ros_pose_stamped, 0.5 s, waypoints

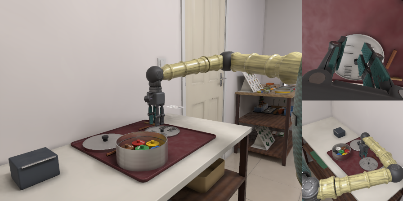R 730 -212 88, 0 0 -100, 90 -44 0, 36. Base. Camera 325 672 361, 43 -89 -17, -90 -43 -4
pose: {position: {x: 0.7304, y: -0.2119, z: 0.0879}, orientation: {x: 0.848, y: 0.530, z: 0.000, w: 0.002}}
gripper: {position: 0.0361}
base: {forward: 0.0000, left: 0.0000, turn_left: 0.000}

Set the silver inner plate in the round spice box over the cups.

pose: {position: {x: 0.7318, y: -0.2853, z: 0.0743}, orientation: {x: 0.945, y: 0.327, z: 0.000, w: 0.000}}
base: {forward: -0.0001, left: 0.0000, turn_left: 0.000}
